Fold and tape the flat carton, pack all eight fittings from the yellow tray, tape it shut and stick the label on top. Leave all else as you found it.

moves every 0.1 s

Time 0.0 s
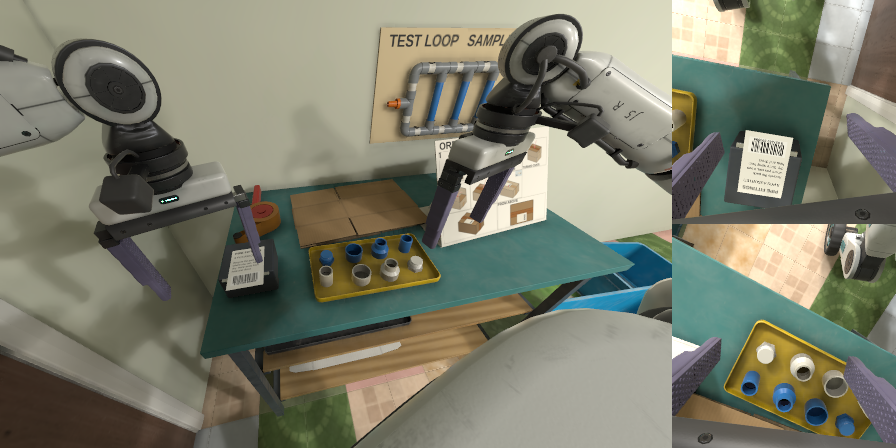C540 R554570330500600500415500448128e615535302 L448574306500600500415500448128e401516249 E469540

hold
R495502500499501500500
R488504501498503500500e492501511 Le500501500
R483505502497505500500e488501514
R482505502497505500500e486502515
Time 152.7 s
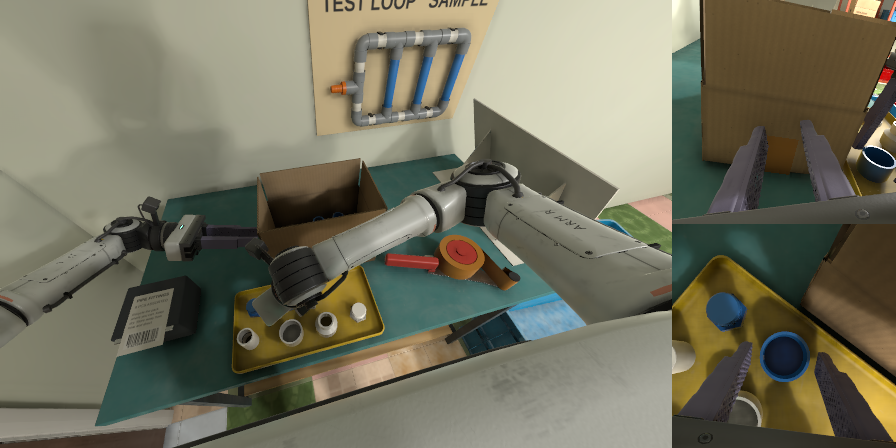C550 R470628300476594525572500570066e554557315 L449612334596524517524468408035e386568252 E486550

R500500500500500500460
hold
R500500500500500500460
R500500500500500500490
R500497500500500500490
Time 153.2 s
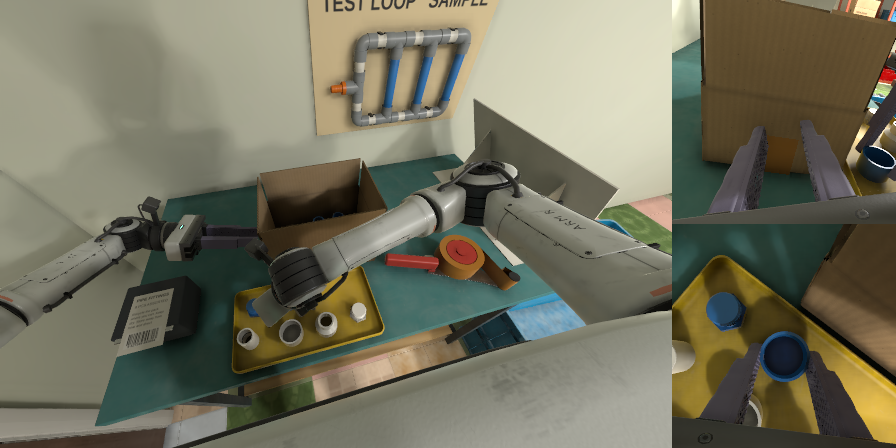C550 R470628300476594525572500570047e554557315 L449612334596524517524468408035e386568252 E486550

R500483500500500500490
R500469500
R500462500499501501500e501477506
R500460501498501501500
R500455501497502502500
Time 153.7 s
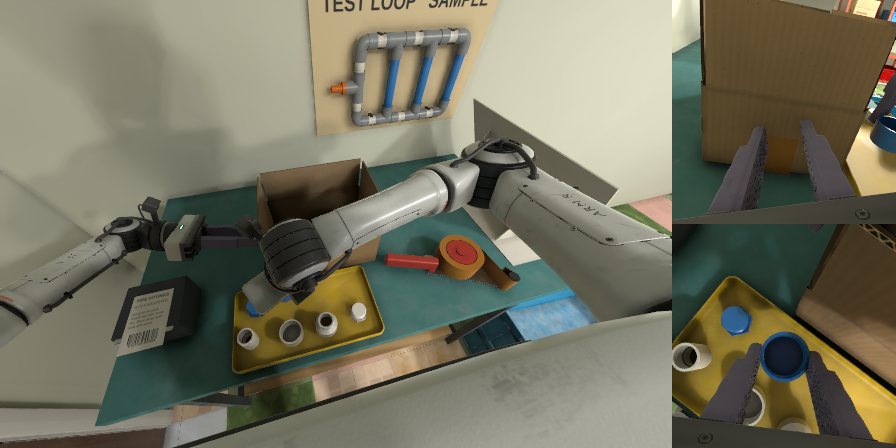C550 R470612300475594524572502569047e554548317 L449612334596524517524468408035e386568252 E486550

R500451502497504503500
R501450502496504504500
R500450503496504505500
R500450507496505505500
R500452512496506505500
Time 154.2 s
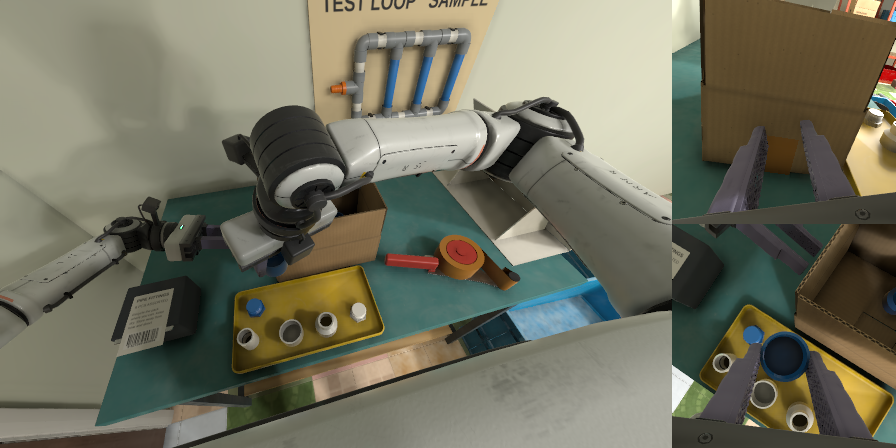C550 R470585302469593519577513562047e558537319 L449612334596524517524468408035e386568252 E486550

R501458522496508505500
R501465532497510504500
R501476542498511503500
R501487548499512502500
R501497551500512502500
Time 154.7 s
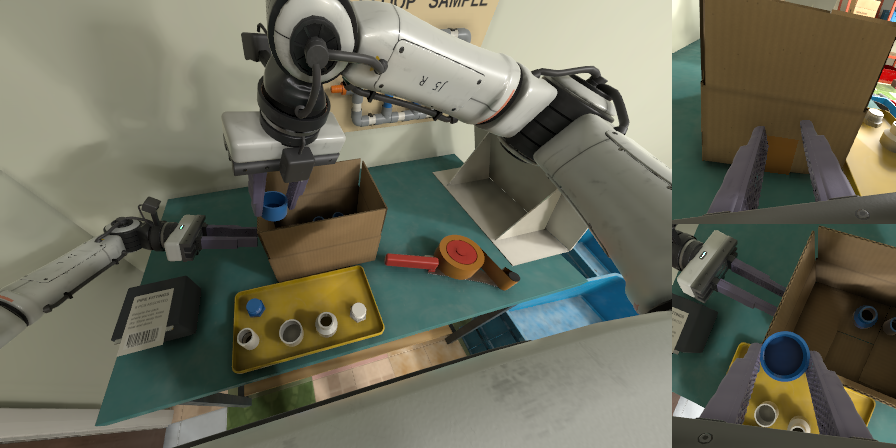C550 R471568321467592520586521546047e563531319 L449612334596524517524468408035e386568252 E486550

R501502552501511501500
R502507551501511501500
R502512549501511501500
R501524540501508500500
R500536529501506500500
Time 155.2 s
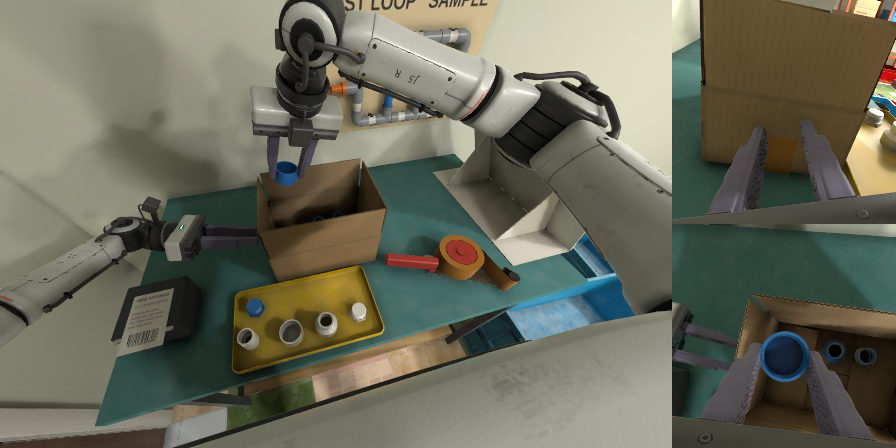C550 R471574347470592526593522529047e562534319 L449612334596524517525468408035e386568252 E486550

R500545516
R501550505
R500552500
R500551499
R500551499
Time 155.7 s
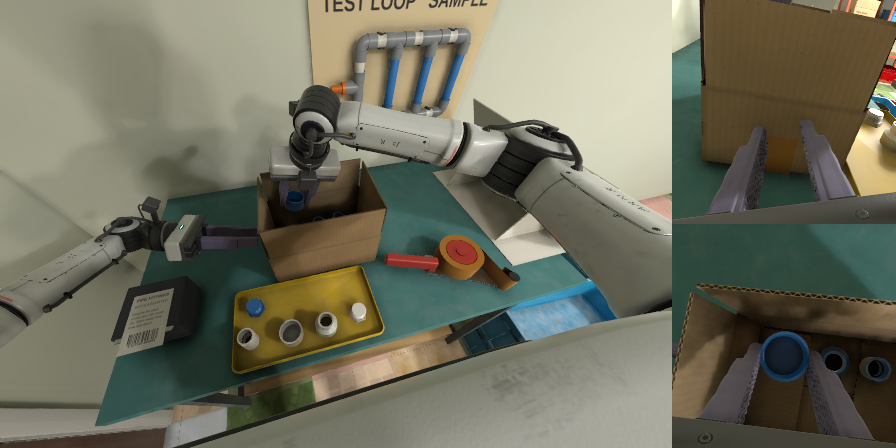C550 R471600351471592527594522526047e564547317 L449612334596524517525468408035e386568252 E486550

R500550500
R500544500e500517496
R500536499
R500528499
R500520500
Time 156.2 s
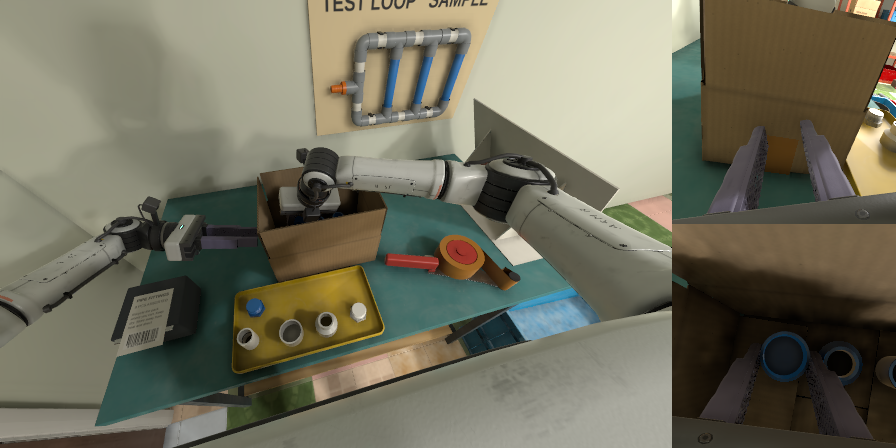C550 R471623351471592527594522526047e564557315 L449612334596524517524468408035e386568252 E486550

R500511500
hold
hold
hold
hold
R500499500500501500511
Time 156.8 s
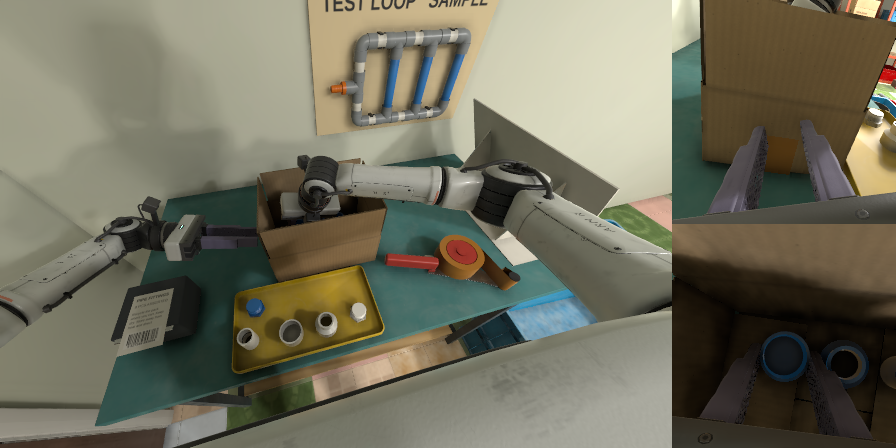C550 R471626351471592527594522526047e564558315 L449612334596524517524468408035e386568252 E486550

hold
hold
hold
R500499500
R500490500
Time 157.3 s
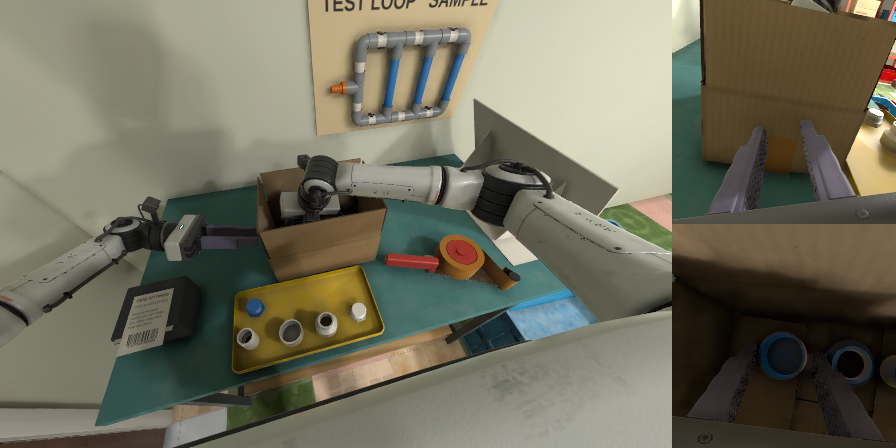C550 R471625351471592528594522525058e564558315 L449612334596524517524468408035e386568252 E486550

R500477500
R500464500
R500455500
R500452500
R500451500
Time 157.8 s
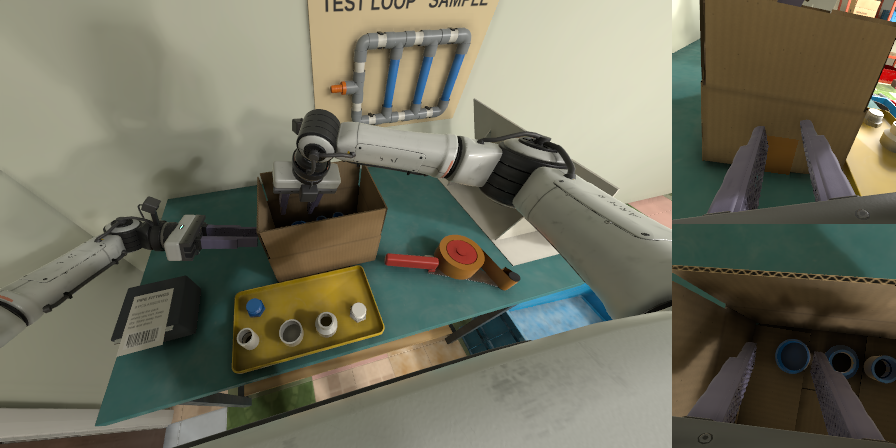C550 R471603351471591528594522525058e564549317 L449612334596524517524468408035e386568252 E486550

R500450501
R500451499499499500492
R499453491498499499500
R498458481497500498500
R496472466494500497500
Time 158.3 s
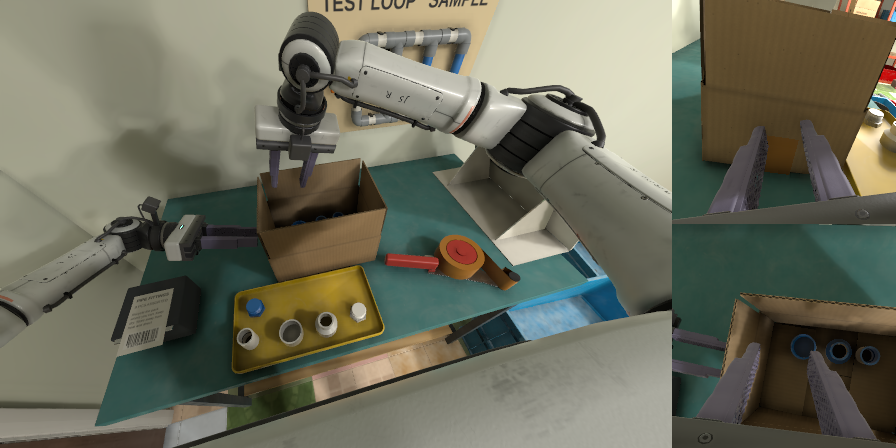C550 R471578345472593524594522525050e562536319 L449612334596524517524468408035e386568252 E486550

R496487455492499497500
R496495450491499497500
R495500448491499496500
R493506449492498495500
R491511451493496495500
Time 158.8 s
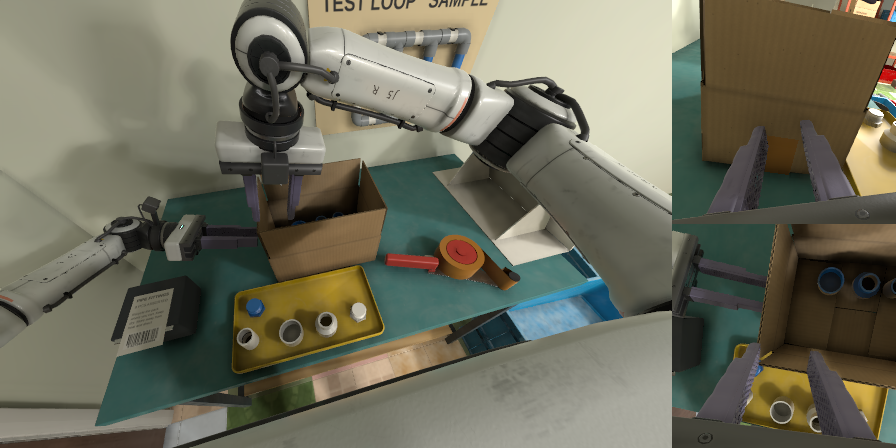C550 R468577318479597510595518525050e555534319 L449612334596524517524468408035e386568252 E486550

R488519455495493495500
R485527461497491495500
R483534469500490495500
R482539478503488495500
R480542484505487496500
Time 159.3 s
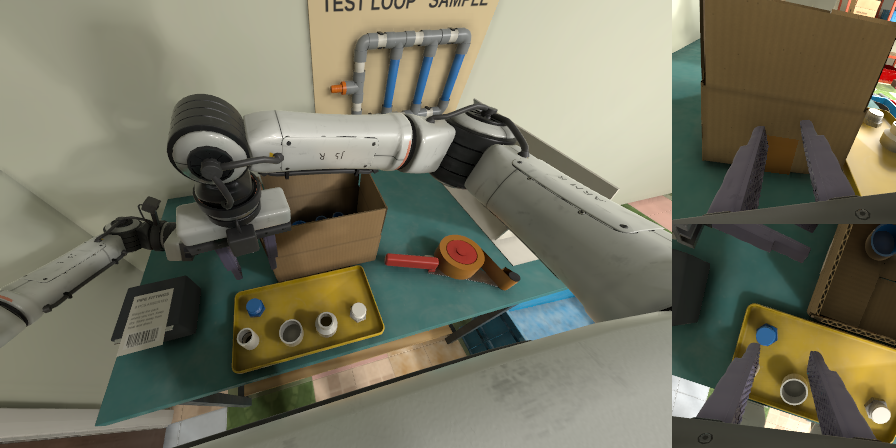C550 R459595300487599506590509543050e541540317 L449612334596524517524468408035e386568252 E486550

R480543488505487496500
R480543489505487497500
R481540490505488497500
R489524494504492498500
R496508498
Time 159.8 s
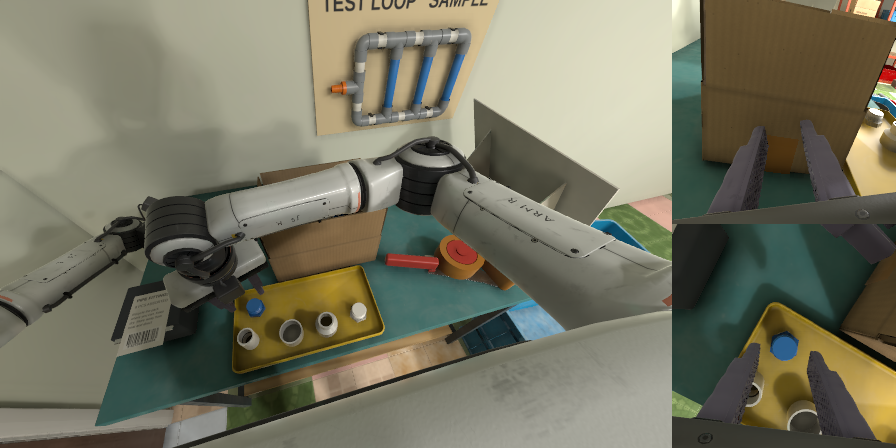C550 R451613295492599513580499560050e528547311 L449612334596524517524468408035e386568252 E486550

R500500501
hold
hold
hold
R501513500
R502526500
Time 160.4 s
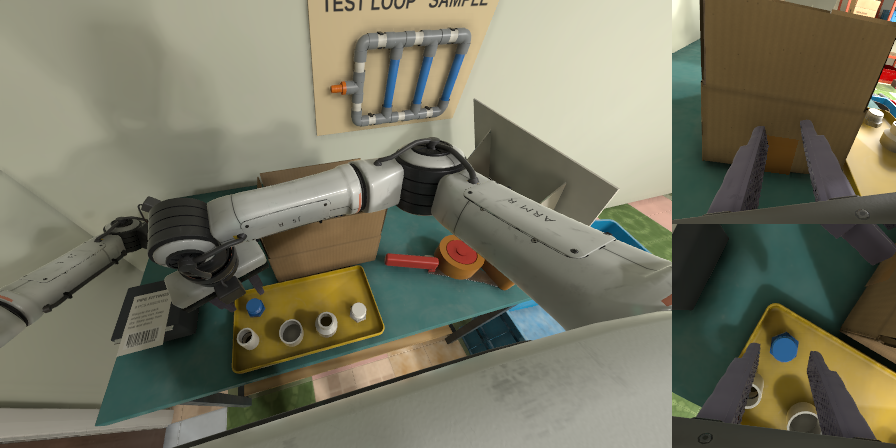C550 R451615295491599513580500560050e528548311 L449612334596524517524468408035e386568252 E486550

R502530501
R502527501
R501521500
R500514500
R500507500
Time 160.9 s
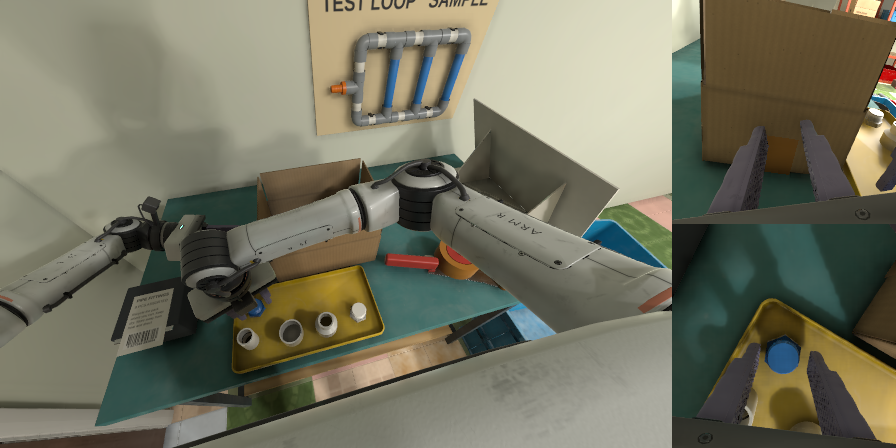C550 R452628295491599512580500560050e529554310 L449612334596524517524468408035e386568252 E486550

R500502500
hold
R500500500500501500460
R500500500500501500460
R500499500500500500460
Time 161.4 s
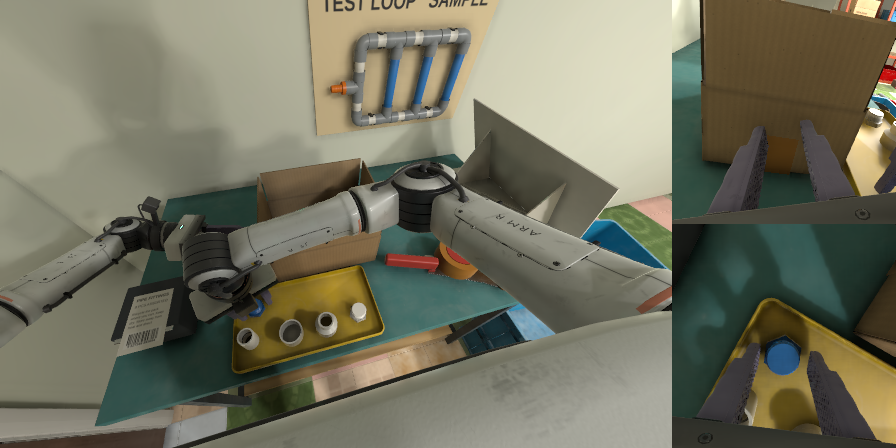C550 R452629295491599513581500559046e529554310 L449612334596524517524468408035e386568252 E486550

hold
R500500500500500500465
hold
R500497500
R500483500
R500468501
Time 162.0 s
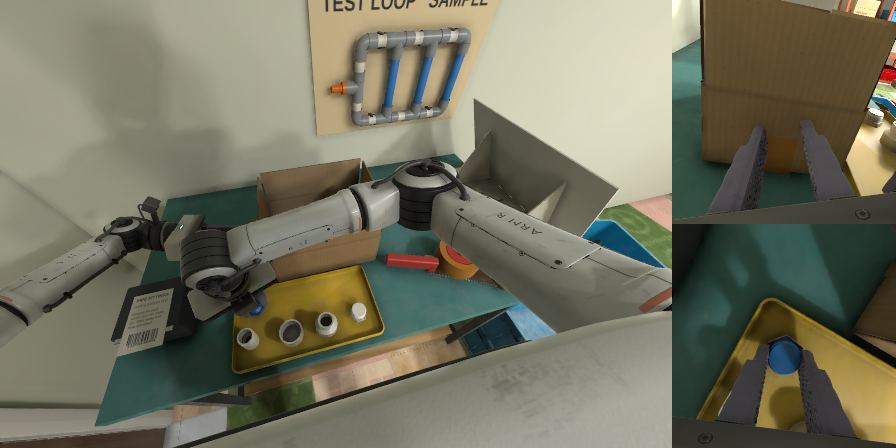C550 R452625295491599513581500559031e529553310 L449612334596524517524468408035e386568252 E486550

R503461501
R507459503499501501500
R513457505499502502500
R518455507499502502500
R520454508499502501500
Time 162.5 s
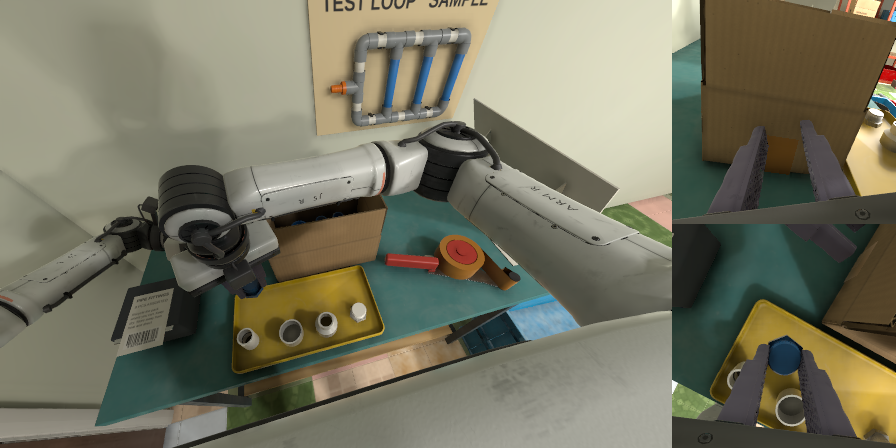C550 R457602298488599512582503557031e535542315 L449612334596524517524468408035e386568252 E486550

R521454510498502501500
R523456512498503501500
R524458516499504501500
R526463522499505501500
R528468528499506500500e529480502
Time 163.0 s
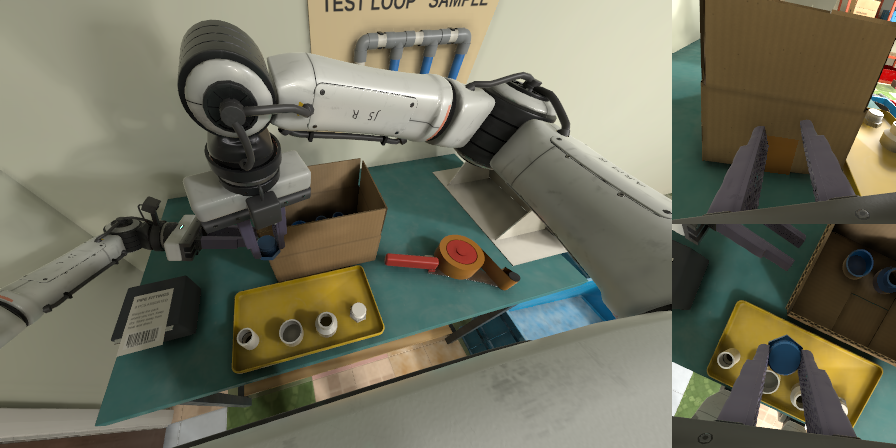C550 R470579306486598510585507552031e549531318 L449612334596524517524468408035e386568252 E486550

R529476534500507499500e531475500
R528484539500508498500e529482499
R527493543501509498500e523493499
R527499546501509498500e519499499
R527503546501509497500e518499498
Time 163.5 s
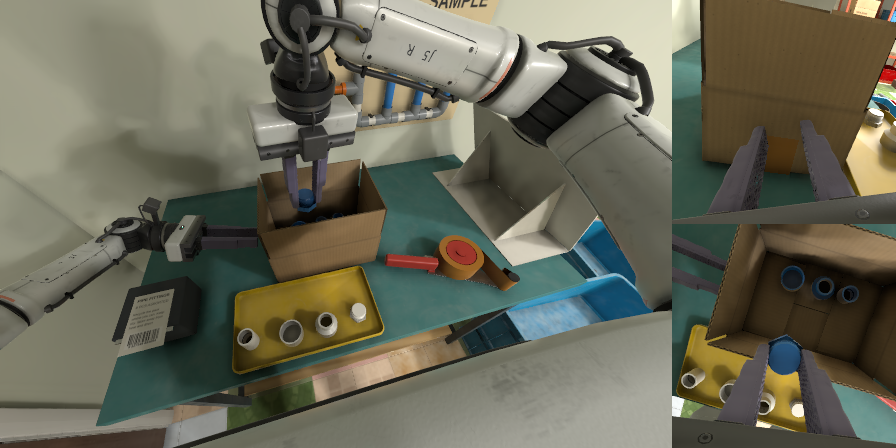C550 R485572328490599512592504538031e564525318 L449612334596524517524468408035e386569252 E486550

R525508544501509497500e512503499
R521518539502508498500e509509500
R517531531502506498500e509514500
R510543517
R503549506501501499500
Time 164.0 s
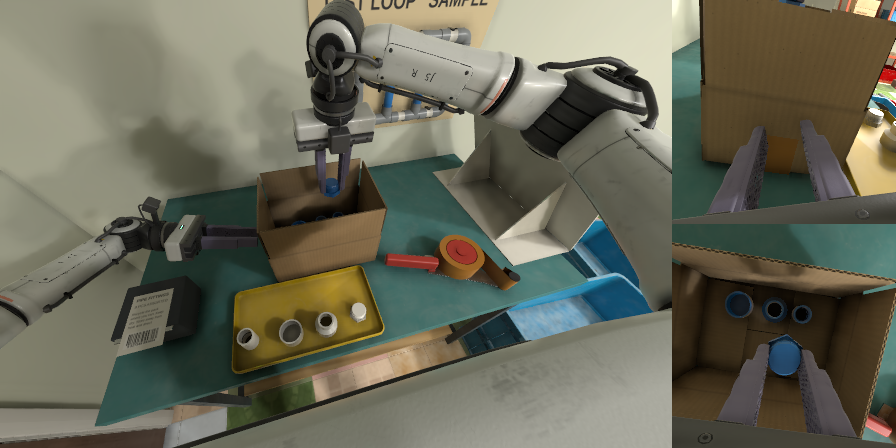C550 R495584346496599514596500527031e570530318 L449612334596524517524468409035e386568252 E486550

R500551501
R499552500
R500552499500500501500
R500550499
R500545500
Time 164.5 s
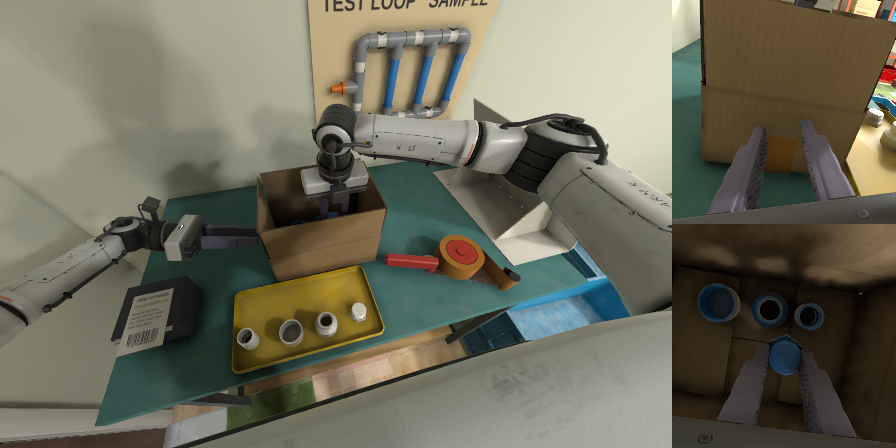C550 R495613346496599515597500526031e570544317 L449612334596524517524468408035e386568252 E486550

R500538500
R500529500
R500521500
R500511500
hold
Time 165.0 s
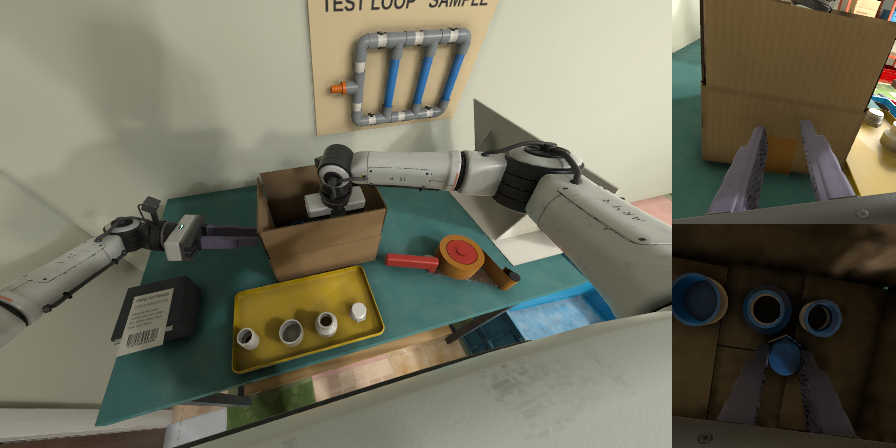C550 R495627346496599515597500526031e570551316 L449612334596524517524468408035e386568252 E486550

hold
hold
R500500500500500500511
hold
hold
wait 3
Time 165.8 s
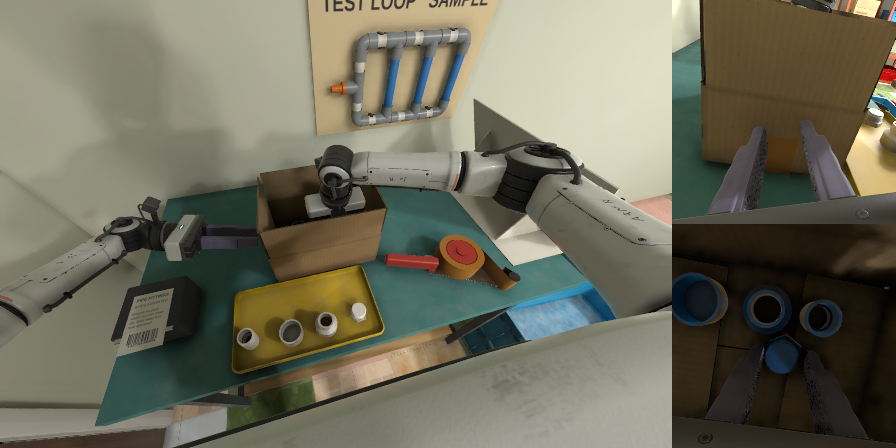C550 R495627346496599515597500526042e570551316 L449612334596524517524468408035e386568252 E486550

R500493500
R500482500
R500469500
R500458500
R500452500
